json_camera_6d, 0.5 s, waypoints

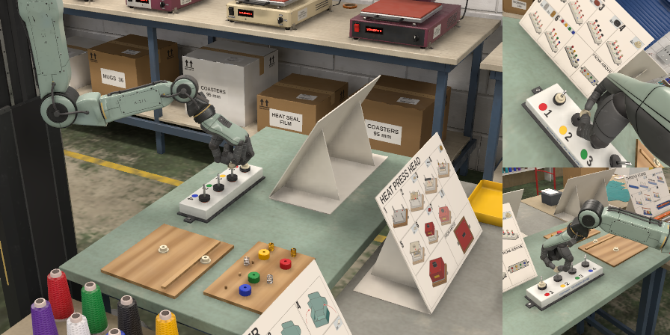R -52 -4 2095, 2 90 44, 97 10 -23, 4, tips 23 39 129, 24 69 131, 8 54 76, -13 52 67. Base. Camera 988, -2 -90 -43
{"arm": {"position": [-0.052, -0.004, 2.095], "rotation": [0.251, -0.427, 0.869, 0.968, 0.095, -0.233], "gripper": 0.004, "thumb": [0.023, 0.039, 0.129], "index": [0.024, 0.069, 0.131], "middle": [0.008, 0.054, 0.076], "ring": [-0.013, 0.052, 0.067]}, "base": [0.000, 0.000, 0.000]}

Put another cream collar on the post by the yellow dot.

{"arm": {"position": [-0.052, 0.022, 2.107], "rotation": [0.252, -0.426, 0.869, 0.968, 0.096, -0.233], "gripper": 0.000, "thumb": [0.022, 0.041, 0.128], "index": [0.024, 0.067, 0.129], "middle": [0.008, 0.053, 0.080], "ring": [-0.013, 0.051, 0.072]}, "base": [0.000, 0.000, 0.000]}
